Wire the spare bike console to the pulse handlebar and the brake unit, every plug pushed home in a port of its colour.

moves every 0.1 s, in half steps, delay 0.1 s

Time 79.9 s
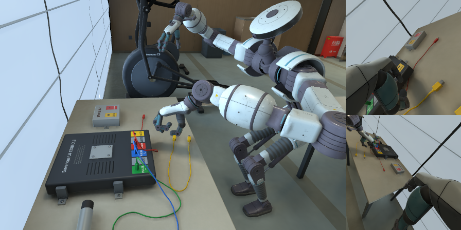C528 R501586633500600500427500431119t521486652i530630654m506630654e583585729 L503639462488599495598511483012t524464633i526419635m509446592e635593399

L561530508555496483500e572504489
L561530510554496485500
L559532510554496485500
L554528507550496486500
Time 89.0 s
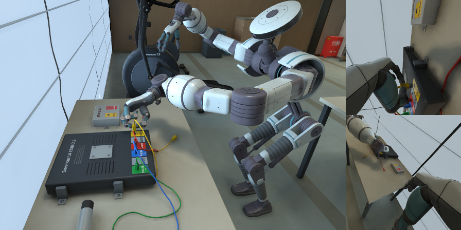C528 R501586633500600500427500431119t521486652i530630654m506630654e583585729 L465632464504554416598514514001t525457633i529428636m509444579e570588434

L499510504492498497500
L500510502
L500510500498500500500
L500508498
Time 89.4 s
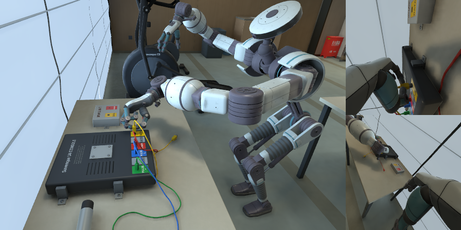C528 R501586633500600500427500431119t521486652i530630654m506630654e583585729 L465634464506551414598513515001t525457633i529428636m509444579e569588436

L500508498
hold
Lt505482492
hold
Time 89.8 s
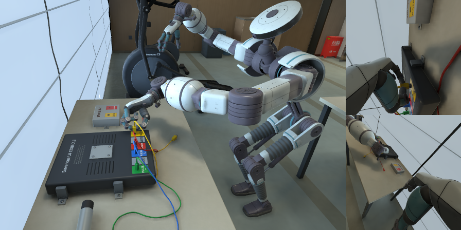C528 R501586633500600500427500431119t521486652i530630654m506630654e583585729 L465635464506551414598513515001t525457633i529428636m509444579e569589436

hold
hold
hold
hold
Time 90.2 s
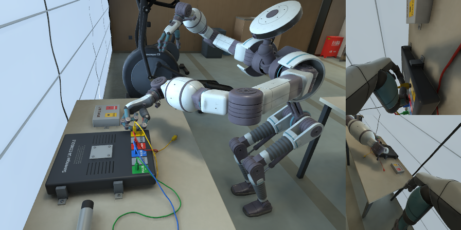C528 R501586633500600500427500431119t521486652i530630654m506630654e583585729 L465635464506551414598513515001t525458633i529428636m509444579e569589436

hold
L500506498
L500510498t506478489i503522485
L502518498t506477488
L501524496
L501528496i505521486e500506500
